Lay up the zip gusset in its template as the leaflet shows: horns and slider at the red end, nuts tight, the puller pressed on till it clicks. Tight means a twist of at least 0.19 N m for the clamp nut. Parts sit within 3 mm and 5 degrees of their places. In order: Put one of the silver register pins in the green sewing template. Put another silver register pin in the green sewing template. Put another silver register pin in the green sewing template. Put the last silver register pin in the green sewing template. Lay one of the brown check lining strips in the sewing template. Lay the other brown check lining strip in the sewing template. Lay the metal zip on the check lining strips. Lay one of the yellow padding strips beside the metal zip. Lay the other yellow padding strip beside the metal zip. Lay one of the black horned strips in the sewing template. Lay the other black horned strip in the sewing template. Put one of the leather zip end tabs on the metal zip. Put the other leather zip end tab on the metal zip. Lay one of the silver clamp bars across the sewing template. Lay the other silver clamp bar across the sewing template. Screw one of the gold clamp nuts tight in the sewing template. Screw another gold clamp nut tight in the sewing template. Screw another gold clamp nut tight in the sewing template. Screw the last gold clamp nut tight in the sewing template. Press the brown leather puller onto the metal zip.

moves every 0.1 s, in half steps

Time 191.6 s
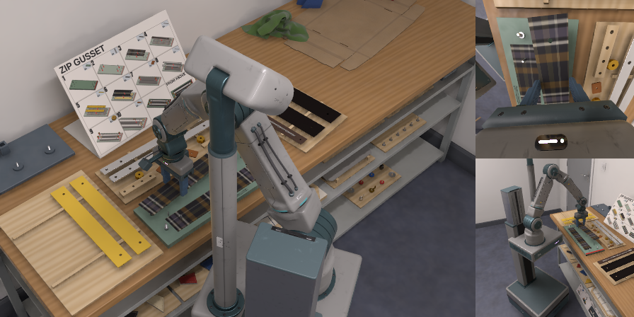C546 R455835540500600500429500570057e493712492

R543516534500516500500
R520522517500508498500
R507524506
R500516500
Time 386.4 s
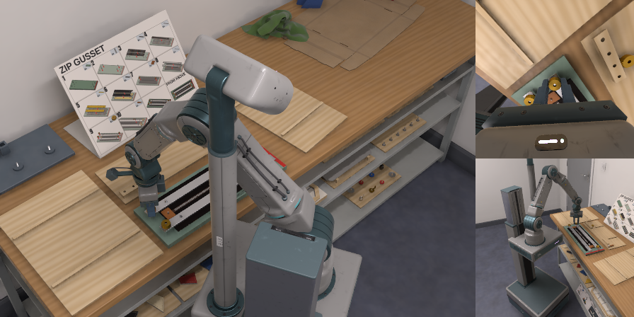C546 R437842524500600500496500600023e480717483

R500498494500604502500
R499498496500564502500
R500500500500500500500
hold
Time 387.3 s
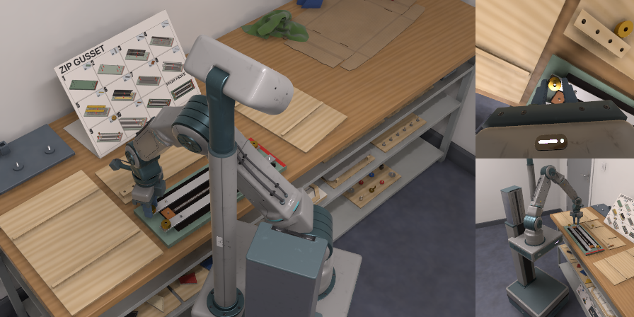C546 R437842523500600501526499597039e478718479

hold
hold
hold
hold
R502482500
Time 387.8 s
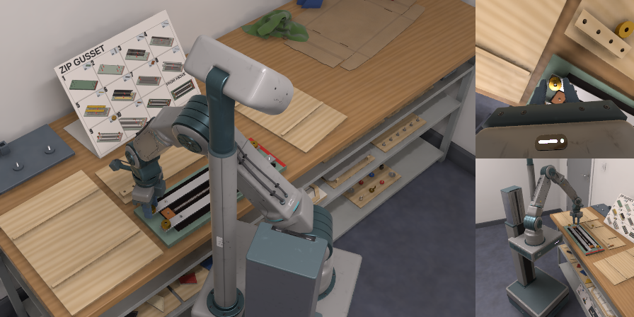C546 R437842523500600501525499597032e478718479

R501468502500498500500
R499470504500486500500
R496482509500468500500
R493492521500442500500
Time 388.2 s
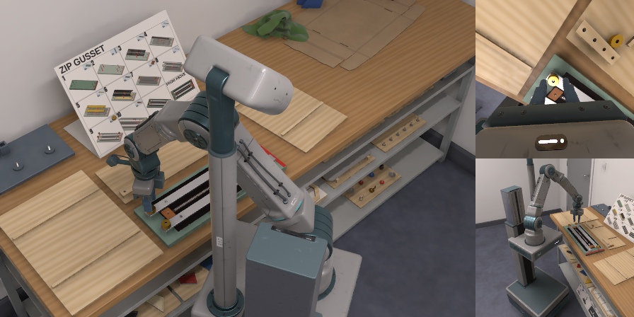C546 R437836524500600501513499599032e481716479

R490496532500420498500
R487498544500406498500
R482500553500398500500
R481500559500396500500
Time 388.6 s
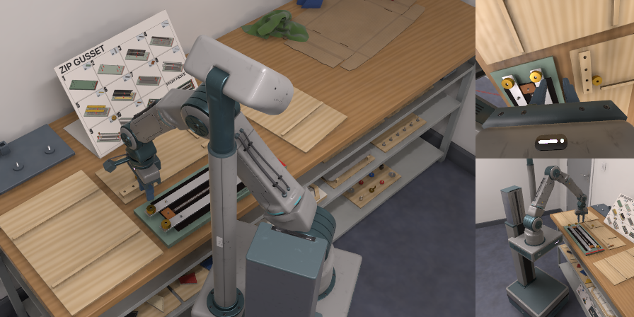C546 R433836535500600500439500579032e482717489

R480500563500398500500
R480498563500398500500
R480498563502398499500
R480498561502398499500
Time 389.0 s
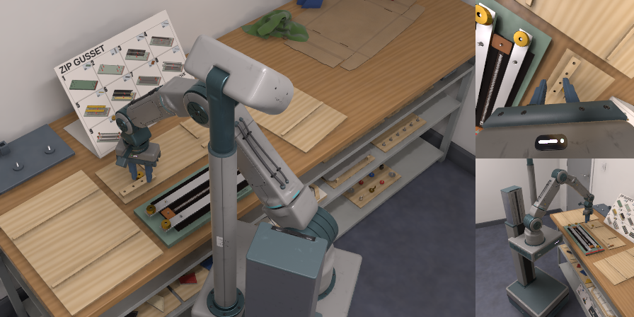C546 R428836549500600500401500514032e482722502

R482500555500398500500
R486500548500400500500
R488500538500408500500
R492500525500432500500
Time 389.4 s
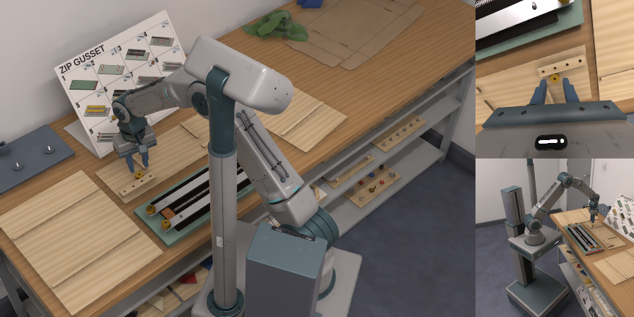C546 R425836558500600499416500446032e484727514

R497502514502458500500
R499502506502480500500
hold
hold
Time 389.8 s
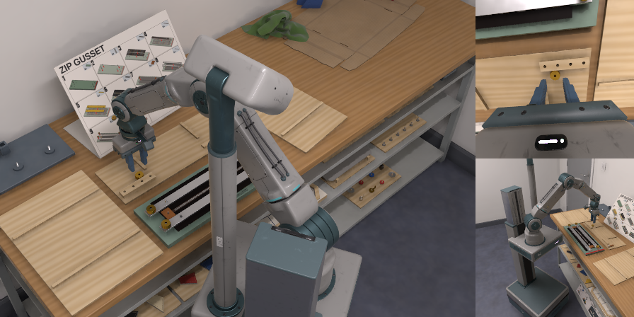C546 R425836560500600500424500435032e485728516

hold
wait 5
R500508498
R499520498
R498538500
